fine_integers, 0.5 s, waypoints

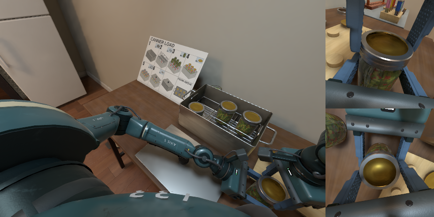R 366 -139 106, 0 2 -100, 91 42 1, 71. L 366 -140 57, 9 -96 -26, -100 -9 0, 69. Base. Head 33 43. Camera 98 46 519, 61 40 -68, 55 -83 0
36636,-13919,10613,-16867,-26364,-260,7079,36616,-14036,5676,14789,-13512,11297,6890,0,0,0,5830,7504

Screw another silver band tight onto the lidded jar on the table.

36523,-14119,10279,-28098,-13854,102,5642,36571,-13988,5693,14763,-13550,11319,4985,2,-4,-4,5801,7504
